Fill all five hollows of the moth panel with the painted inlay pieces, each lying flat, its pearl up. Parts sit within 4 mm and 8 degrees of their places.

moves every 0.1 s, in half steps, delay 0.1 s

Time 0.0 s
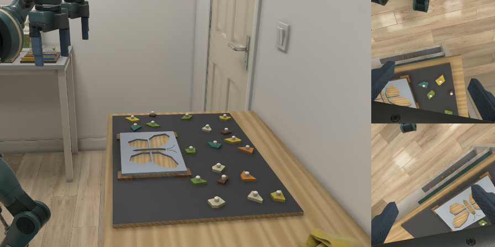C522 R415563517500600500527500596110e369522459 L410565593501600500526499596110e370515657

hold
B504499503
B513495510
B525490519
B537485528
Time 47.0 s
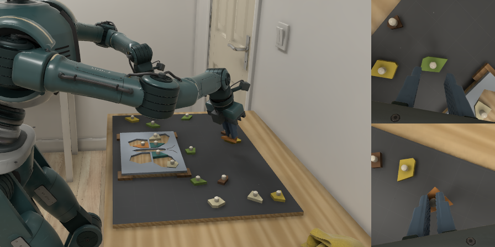C522 R536623538530590531573500431011e487567451 L475624587516598514565500424035e425567642

R377502469500480502500e490496429 Le502492500
R379500472500480500500e486500439
R377500471500480502500e485502445
R377502469500480502500e484502451
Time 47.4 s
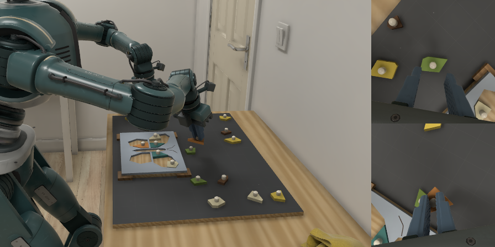C522 R510623531525590535582500442011e485567436 L475624587516598514565500424035e425566642

R379502470500480502500e484504461
R385508473500480502500e485510467
R397514475500482500500e486514475
R428514484500488500500
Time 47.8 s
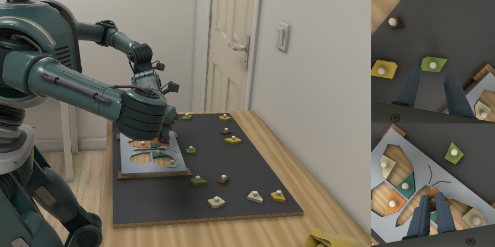C522 R485625525519590538589500455011e481568429 L475624587516598514565500424035e425566642

R459512491500494502500
R482508497
R494502499500498500500
hold
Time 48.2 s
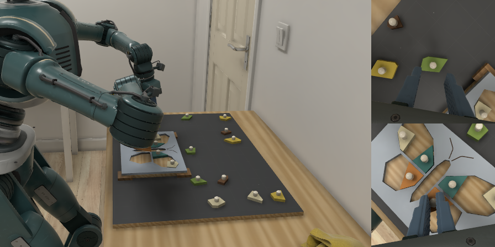C522 R477627523517591539591500459011e480570428 L475624587516598514565500424035e425566642

hold
R502506500 L502504500
R500512498 L504510503500500500488
R500516498 L505518505
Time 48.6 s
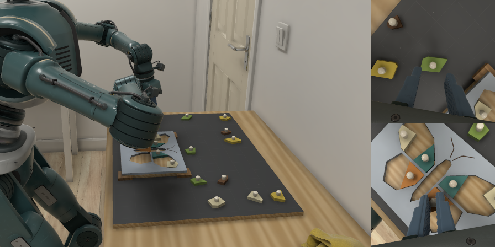C522 R477628523517590539591500459011e480571428 L475624587516598514565500424034e425567642

R500518500 L505526507
R500518500 L503530505
R500516500 L502530502
R502512502 L500528500
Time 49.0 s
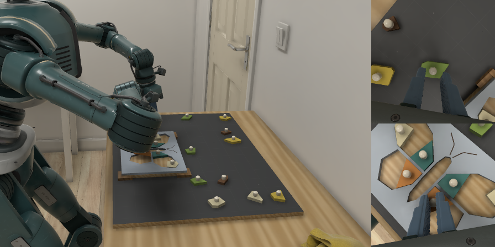C522 R477631523517590539591500459011e479573428 L476630589515598514565501424023e425569642

R501510504 L500524500
R501506504 L500514500
R502502502500500500510 L500504500500500500476
R502500500500500500507
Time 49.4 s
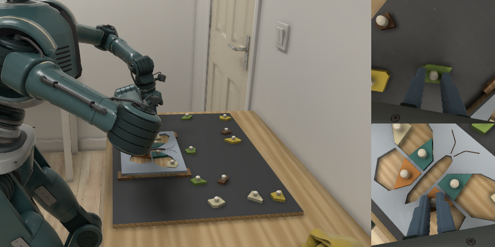C522 R477633523517591539591500459011e480574428 L476634588516598514565500424023e425570641

R500500500
hold
L500500500
hold
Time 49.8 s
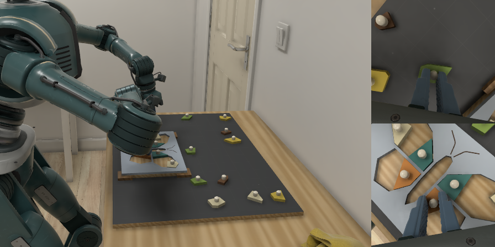C522 R477633523517591539591500459018e480574428 L476634589516598514565501424011e425570641

R500498500 L500498500
R500486500 L500486500
R502472498 L502472498
R512464492 L504464488500502500500
R529464483498498502518 L507464471500504500500
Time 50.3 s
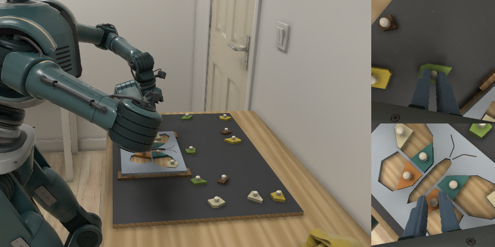C522 R478628523517591539591500459018e480571427 L477629588516598514565500424011e426569642

R561474464493498503500e495458471 L515472436500508500500
R592486445489498504500e490454464 L524484403500512500500
R613496432487496506500 L528494383500516500500
R621500429487494506500 L529498375500518500500e596520413
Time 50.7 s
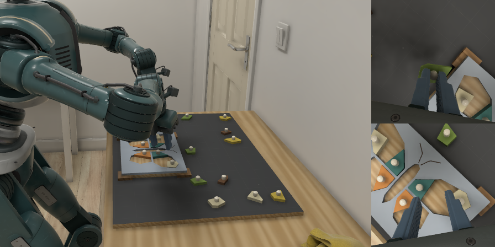C522 R496624512513594533592501461036e478562420 L481625569517598513558501418011e442572631

R624502425485494504500 L529500373498518500500e589514403
R622504425485496504500 L529500373498516500500
R613504430487496504500 L529500373498516498500
R597504439489496504500 L529500375500518498500
